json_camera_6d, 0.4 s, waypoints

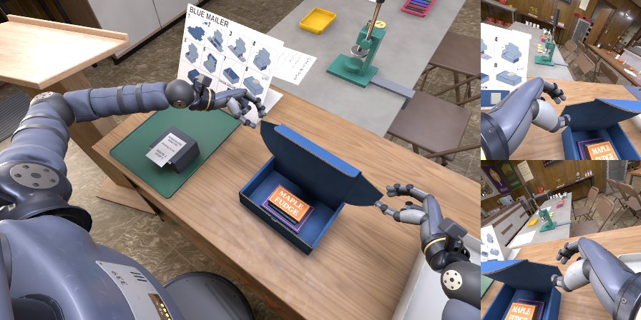R 339 89 617, -51 -21 83, 75 -58 32, 31, tips 15 24 125, 24 70 125, 6 69 125, -10 40 66, -22 39 59. L 46 -118 760, 71 66 23, -54 73 -42, 31, tips 15 -23 124, 24 -70 125, 6 -70 125, -10 -40 67, -22 -40 60. Base. Camera 794, -4 -53 -85
{"right": {"position": [0.339, 0.089, 0.617], "rotation": [-0.412, -0.790, -0.454, 0.753, -0.576, 0.319], "gripper": 0.031, "thumb": [0.015, 0.024, 0.125], "index": [0.024, 0.070, 0.125], "middle": [0.006, 0.069, 0.125], "ring": [-0.010, 0.040, 0.066], "little": [-0.022, 0.039, 0.059]}, "left": {"position": [0.046, -0.118, 0.760], "rotation": [0.449, -0.174, -0.877, -0.542, 0.727, -0.422], "gripper": 0.031, "thumb": [0.015, -0.023, 0.124], "index": [0.024, -0.070, 0.125], "middle": [0.006, -0.070, 0.125], "ring": [-0.010, -0.040, 0.067], "little": [-0.022, -0.040, 0.060]}, "base": [0.000, 0.000, 0.000]}

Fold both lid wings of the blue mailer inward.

{"right": {"position": [0.322, 0.082, 0.643], "rotation": [-0.411, -0.790, -0.455, 0.753, -0.575, 0.318], "gripper": 0.031, "thumb": [0.015, 0.024, 0.125], "index": [0.024, 0.070, 0.125], "middle": [0.006, 0.070, 0.125], "ring": [-0.010, 0.041, 0.066], "little": [-0.021, 0.039, 0.059]}, "left": {"position": [0.068, -0.097, 0.768], "rotation": [0.450, -0.176, -0.876, -0.541, 0.727, -0.424], "gripper": 0.031, "thumb": [0.015, -0.023, 0.124], "index": [0.024, -0.070, 0.125], "middle": [0.006, -0.070, 0.125], "ring": [-0.010, -0.040, 0.066], "little": [-0.021, -0.040, 0.059]}, "base": [0.000, 0.000, 0.000]}
